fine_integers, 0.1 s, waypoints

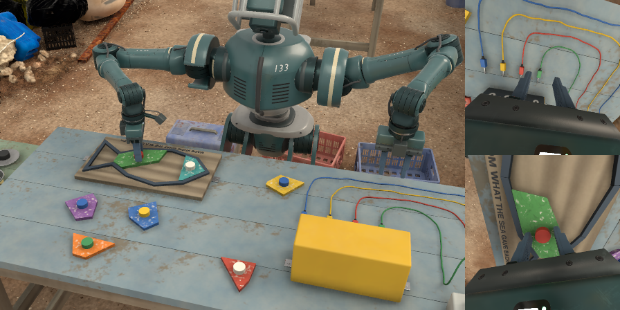R 324 -342 43, 1 0 -100, 94 34 1, 44. L 378 410 165, 0 0 -100, 0 100 0, 44. Base. Camera 1480 287 980, -77 -22 -59, -27 96 -1
32362,-34154,4276,18069,25668,120,4375,37846,41008,16546,-29,-31407,52,4365,0,0,0

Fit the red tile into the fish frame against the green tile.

32358,-34155,5576,18171,25564,156,4376,37853,41006,16554,-5,-31416,10,4365,1,3,0
